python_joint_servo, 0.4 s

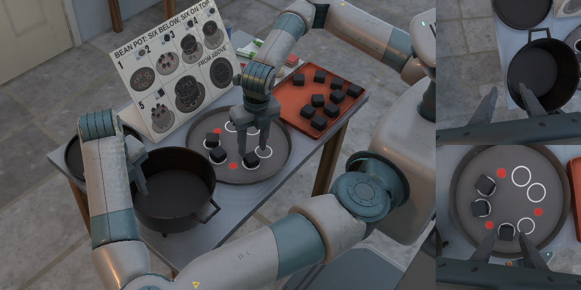R joints 95 7 -93 113 -87 86 -51, 443 75 58, 0 0 -100, -40 -92 0, 54. L joints 98 76 -81 109 104 -101 36, 493 462 165, 0 -13 -99, 0 -99 13, 54. Torso joints 570. Base. Camera -74 797 1040, 45 -50 -74, -74 -67 0
right.servo_j([1.663, 0.122, -1.628, 1.970, -1.511, 1.496, -0.883])
right.gripper.move(0.054)
left.servo_j([1.716, 1.325, -1.410, 1.903, 1.809, -1.768, 0.621])
left.gripper.move(0.054)
torso.move(0.570)
base.move(0.000, 0.000, 0.000)

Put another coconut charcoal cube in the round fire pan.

right.servo_j([1.700, 0.334, -1.610, 1.981, -1.460, 1.523, -0.709])
